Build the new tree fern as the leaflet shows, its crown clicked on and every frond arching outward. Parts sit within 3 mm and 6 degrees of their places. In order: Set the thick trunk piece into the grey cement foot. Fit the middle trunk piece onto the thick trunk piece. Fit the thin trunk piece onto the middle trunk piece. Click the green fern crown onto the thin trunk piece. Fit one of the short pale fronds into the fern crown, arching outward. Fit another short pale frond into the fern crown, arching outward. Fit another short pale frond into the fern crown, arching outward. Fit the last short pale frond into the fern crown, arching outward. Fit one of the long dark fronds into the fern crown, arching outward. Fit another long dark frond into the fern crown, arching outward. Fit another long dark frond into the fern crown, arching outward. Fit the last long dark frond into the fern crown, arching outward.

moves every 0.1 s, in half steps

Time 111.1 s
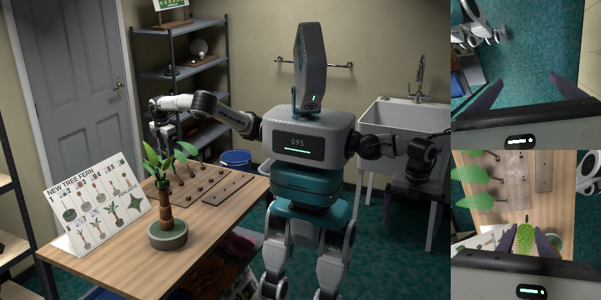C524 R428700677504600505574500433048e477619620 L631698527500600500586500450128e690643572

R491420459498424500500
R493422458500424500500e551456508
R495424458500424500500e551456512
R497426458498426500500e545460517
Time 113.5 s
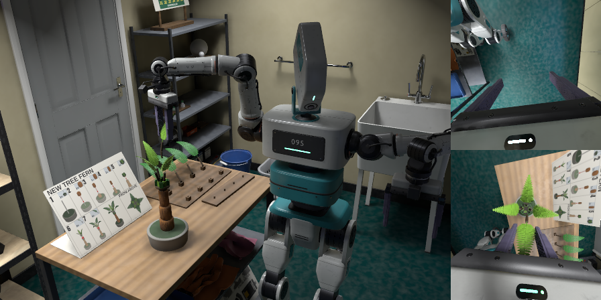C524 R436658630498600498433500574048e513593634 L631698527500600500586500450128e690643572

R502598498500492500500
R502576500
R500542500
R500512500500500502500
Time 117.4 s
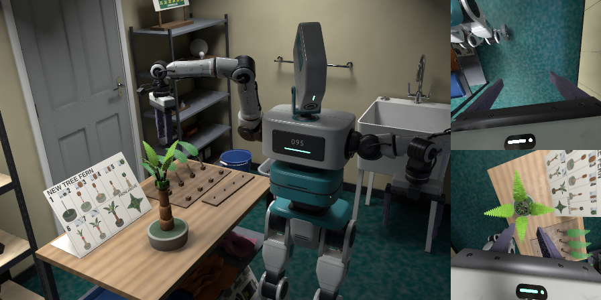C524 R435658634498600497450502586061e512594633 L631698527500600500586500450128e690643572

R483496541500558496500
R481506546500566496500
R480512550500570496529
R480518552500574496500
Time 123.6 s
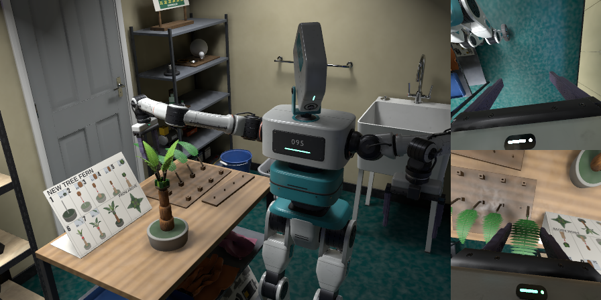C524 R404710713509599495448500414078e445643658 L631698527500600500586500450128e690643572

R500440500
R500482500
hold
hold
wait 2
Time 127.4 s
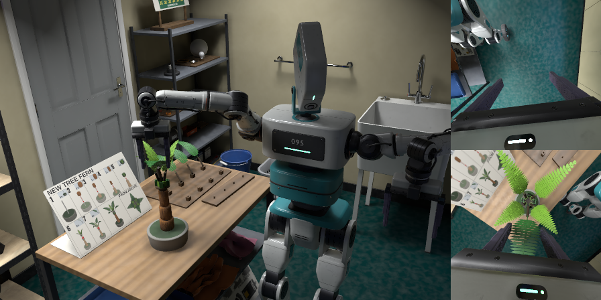C524 R429672602499600507600501498078e503618607 L631698527500600500586500450128e690643572

R498512498
R500516500
R500520500
R500522500
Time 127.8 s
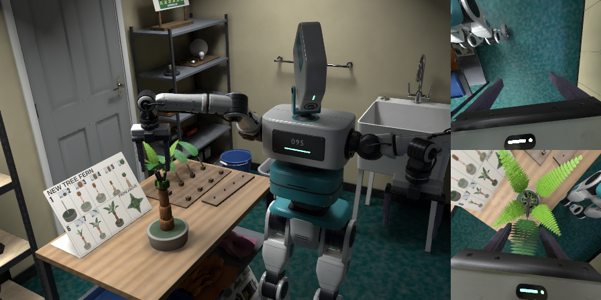C524 R429676602500600507600501498078e503619606 L631698527500600500586500450128e690643572

R500522500
R500518500
R500510500
hold
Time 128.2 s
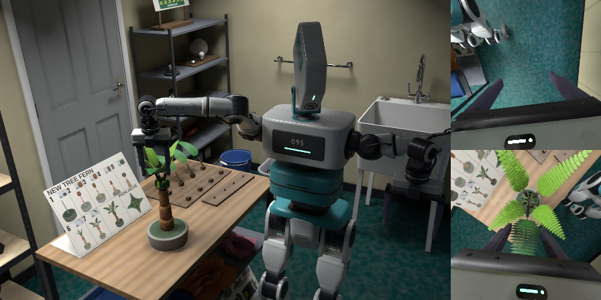C524 R429679602500600507600501498078e504620605 L631698527500600500586500450128e690643572

hold
hold
R500500500500498500510
R500500500500498500509
hold
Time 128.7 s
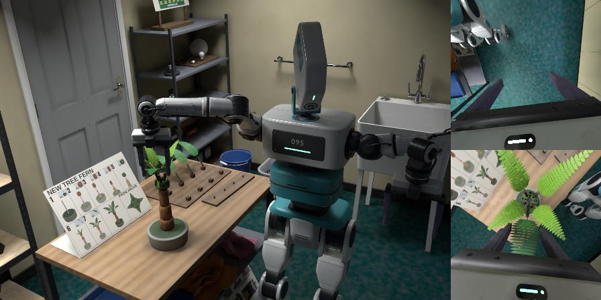C524 R429679602500600507600501499087e504620605 L631698527500600500586500450128e690643572

hold
hold
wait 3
R500458500
R500416500e488470527
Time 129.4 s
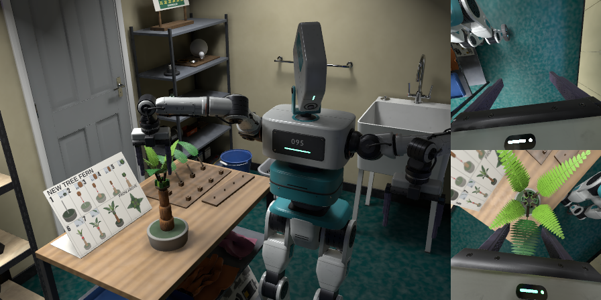C524 R429676602499600507600501499087e503619605 L631698527500600500586500450128e690643572

R500394502498502500500e481462536
R500392506e475466536
R499418516500508500500e478474530
R498450530500514500500
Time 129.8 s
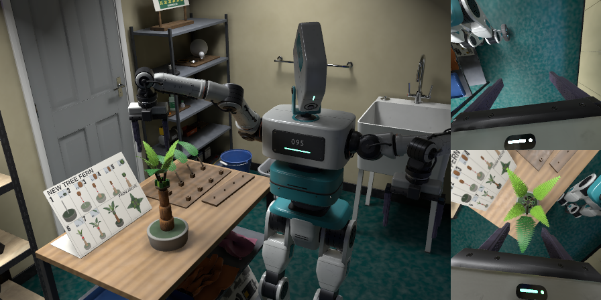C524 R429654603499600506600501496087e499612613 L631698527500600500586500450128e690643572

R498474554498524500500
R498490576498534500503
R496510599498542500500
R495528613498548500500e497490512
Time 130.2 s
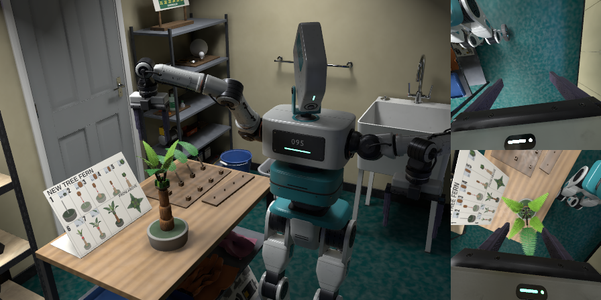C524 R428652619500600504596501472090e499609616 L631698527500600500586500450128e690643572

R495540619498552500500e491492513
R497548621500552498500e479498512
R497554619500552498500e469502512
R495560617500552498500e459504515
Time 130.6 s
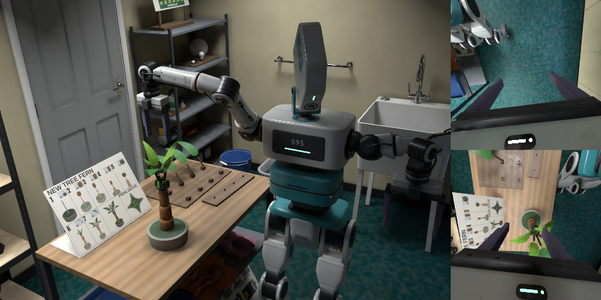C524 R427662646503600501577499437090e494608619 L631698527500600500586500450128e690643572

R495562617502550498500e451508520
R495564615502548498500e444510526
R495566613502548498500e438514533
R495568613502550498500e433516541
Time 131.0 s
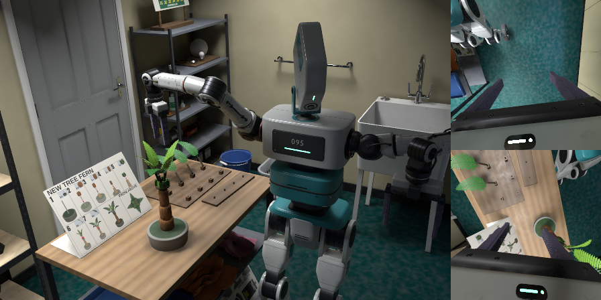C524 R426676671505600500548497412090e482610625 L631698527500600500586500450128e690643572

R495570613502550498500
R496570611502548498500
R496572609502546498500
R494574609502546498500e435532573
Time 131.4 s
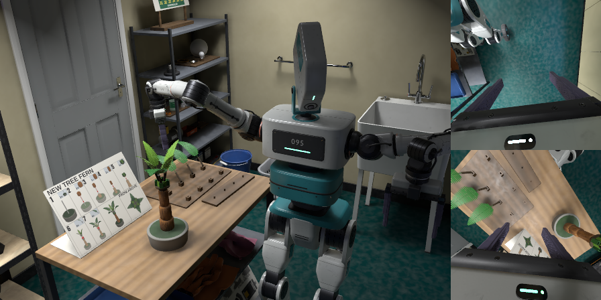C524 R425692696507600497512497401090e465616638 L631698527500600500586500450128e690643572

R494574609502546498500
R496574607502546498500
R496576607504546498500
R494578603504546498500
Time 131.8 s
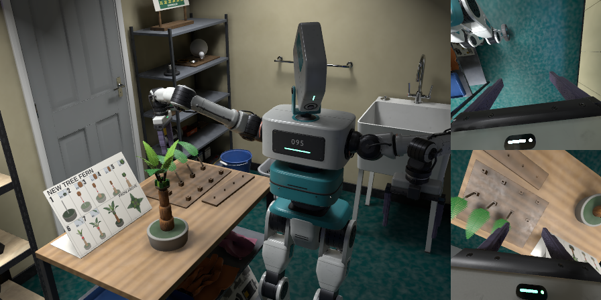C524 R424709720509600496476498403090e452626657 L631698527500600500586500450128e690643572

R494582599502544498500
R493580591502538498500
R495558563502526500500
R496532528502512502500
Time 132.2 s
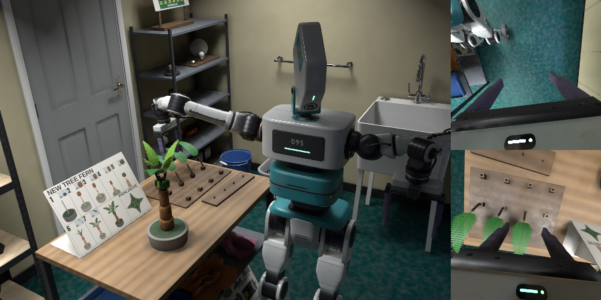C524 R423725739510599494450499413090e446639676 L631697527500600500586500450128e690643572

R497512508502504502500
hold
hold
hold
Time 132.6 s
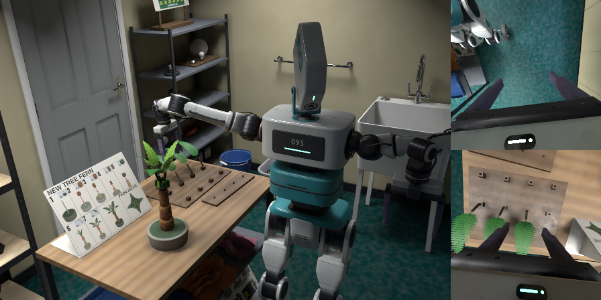C524 R423726740509599494448500414090e446640677 L631698527500600500586500450128e690643572

R488530505
R481560512
R485568511
R490556507
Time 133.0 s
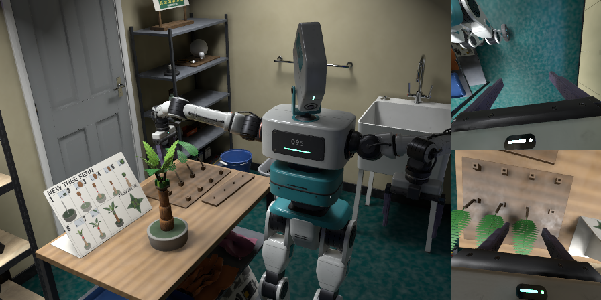C524 R420737741510599494448500414090e445645682 L631698527500600500586500450128e690643572

R494538502502500500500
R498524500502500500478
R498512500
R500504500
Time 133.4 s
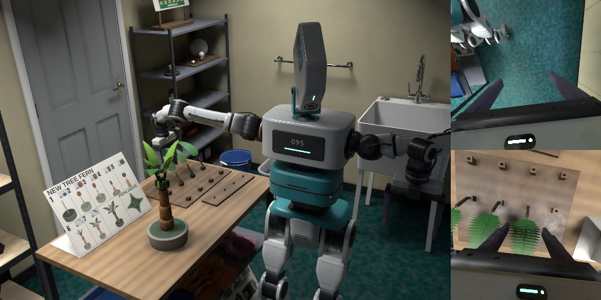C524 R419743742510599495448501414090e445647684 L631698527500600500586500450128e690643572

R500502500
hold
R500500500
hold
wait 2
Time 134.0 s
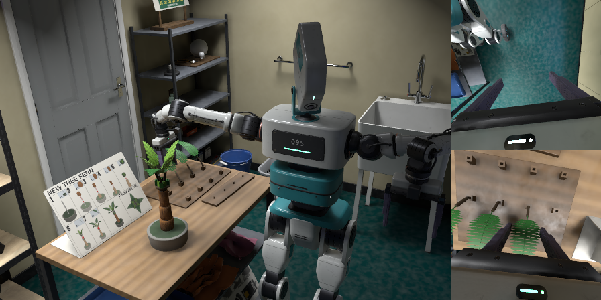C524 R419743742510599495448501414078e445647684 L631698527500600500586500450128e690643572

R498478500e502488500
R498458500
R500446494
R501448484
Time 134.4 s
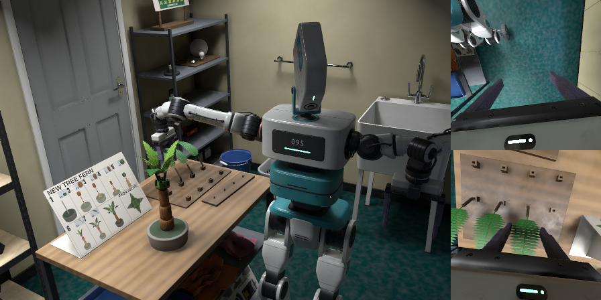C524 R419735741509599495448501414078e445644682 L631698527500600500586500450128e690643572

R501460466
R505476456
R506490467
hold
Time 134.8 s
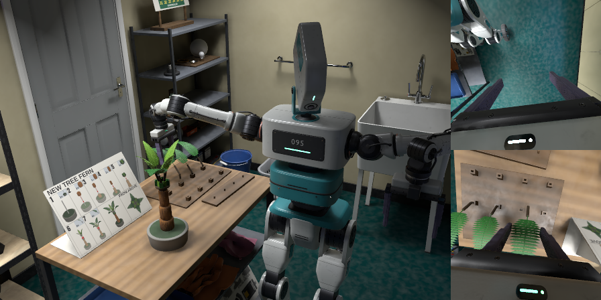C524 R420729734509599495448501414078e446639673 L631698527500600500586500450128e690643572

hold
hold
hold
hold
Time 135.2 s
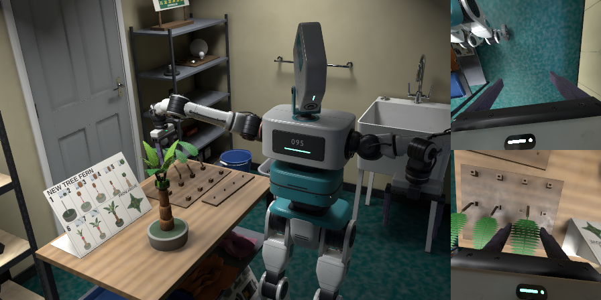C524 R420729734510599495448501414078e446639674 L631698527500600500586500450128e690643572

R493478488500488500500
R488454473500472500500
R480430449500450500500
R477416432500432500500
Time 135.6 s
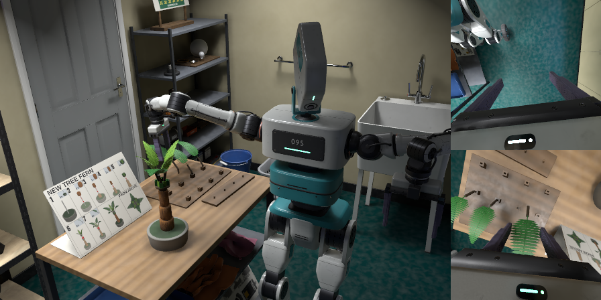C524 R416718726510599498475500403078e447634667 L631698527500600500586500450128e690643572

R476412424500424500500e533440433
R480414423500424500500
R486416423498424500500
R490420423498422500500
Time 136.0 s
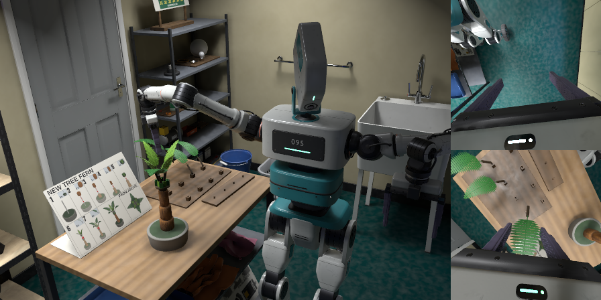C524 R413699709508600504534501406078e456621653 L631698527500600500586500450128e690643572

R494422420498422500500
R498424420500424500500e557450456
R502426420500424500500
R508426419498422500500
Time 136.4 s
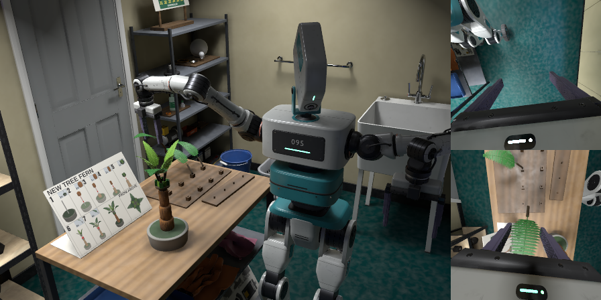C524 R413682691504600508581501441078e468611642 L631698527500600500586500450128e690643572

R512428419498422500500
R518430418498424498500e569458479
R522434418498424498500e571460486
R526436418498424500500e571466488
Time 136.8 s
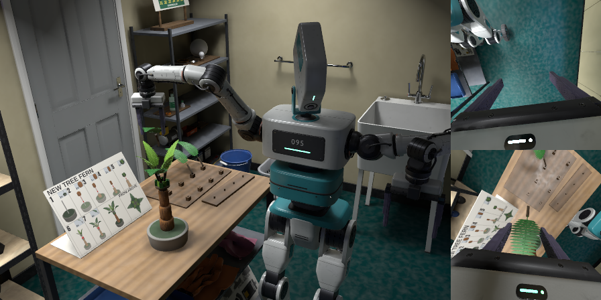C524 R417666673499600508600501497078e484601636 L631698527500600500586500450128e690643572

R532438417498424500500e571470490
R536440417498424498500e570472495
R542444417498424498500e568476499
R546448414498424498500e568480501
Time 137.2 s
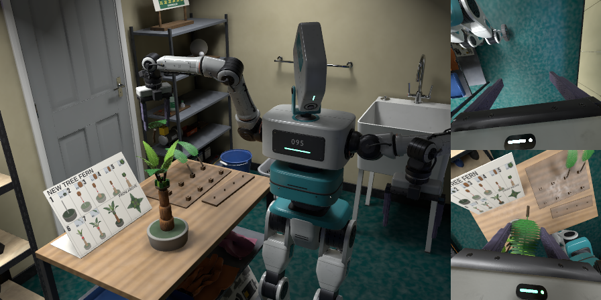C524 R426654654495600506585501553078e500595635 L631698527500600500586500450128e690643572

R550452416498424498500e566484503
R554458416498426498500e563488505
R558468417498428498500e561490505
R560478419498430498500e559494506
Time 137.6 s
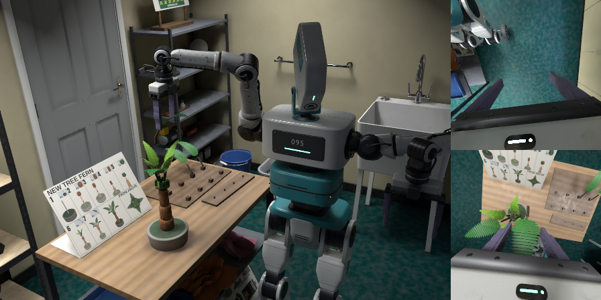C524 R438645636493600503542500591078e515593635 L631698527500600500586500450128e690643572

R559494427498436498500e552498504
R551510438498444498500e546500500
R538528453500460498500e536502497
R526548470500474498500e525498508
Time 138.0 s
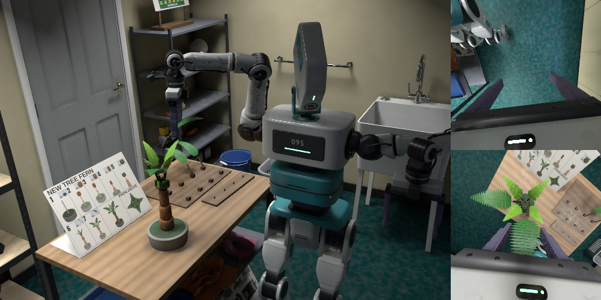C524 R449649623494600500506500600078e525593635 L631698527500600500586500450128e690643572

R515576483498486498500e515496513
R506594494498494500500e507496510
R500592500
R500576500e495504492
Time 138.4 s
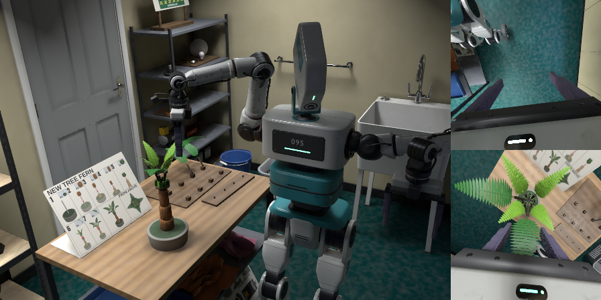C524 R450668622494600499501501600078e527592636 L631698527500600500586500450128e690643572

R500544500e496502496
hold
R500500500500500500500
hold
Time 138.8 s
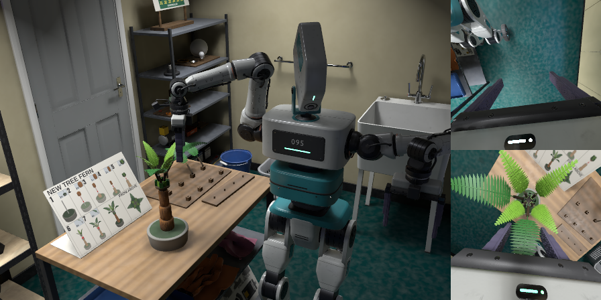C524 R450672622494600499501501600078e527593636 L631698527500600500586500450128e690643572

hold
R500502500
R500506500
R500512500
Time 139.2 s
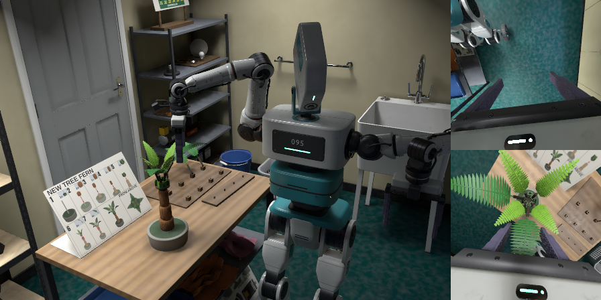C524 R450673622494600499501501600078e527593636 L631698527500600500586500450128e690643572

R500516500
R500520500
R500524502
R500524500
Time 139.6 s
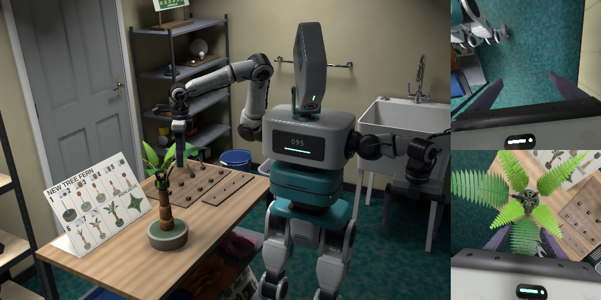C524 R450678622494600499501501600078e526593635 L631698527500600500586500450128e690643572

R500518500
R500510500
hold
hold
R500500500500500500510
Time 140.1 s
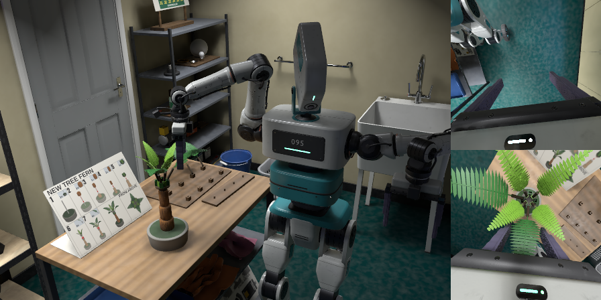C524 R450679622494600500501501600078e526593634 L631698527500600500586500450128e690643572

R500500500500500500509
hold
hold
hold
hold
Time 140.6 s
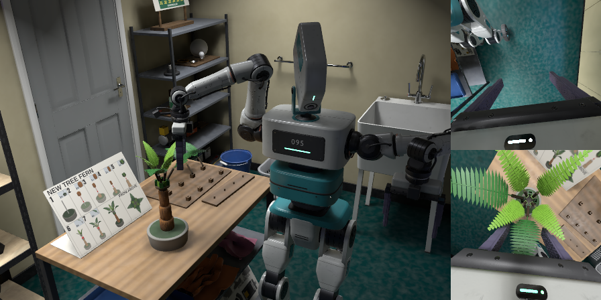C524 R450679622494600500501501600087e526593634 L631698527500600500586500450128e690643572

R500460500
R500418500e510492519
R500402502e508492519
R496408504e502498506
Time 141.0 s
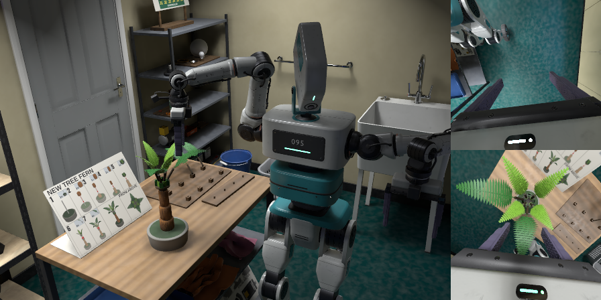C524 R450662622494600499501501600087e527592637 L631698527500600500586500450128e690643572

R485434513504500504500e498500500
R470466526509498509500e496500496
R442484553515496519500e491504489
R418490579522492528503
